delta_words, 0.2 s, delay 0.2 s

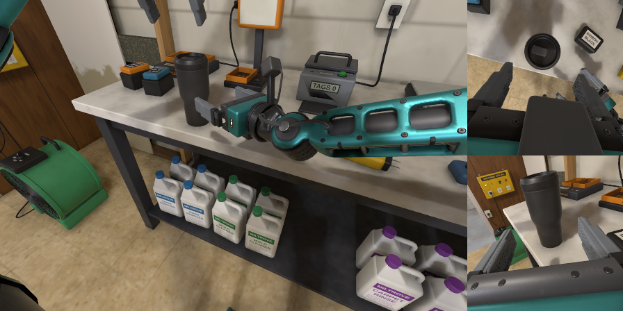R -28 196 431, -59 7 81, 81 1 59, 94. L -112 47 486, 14 90 40, 94 0 -33, 94. Camera 1109, 0 64 77, 100 0 0

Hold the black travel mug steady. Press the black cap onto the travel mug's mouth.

done
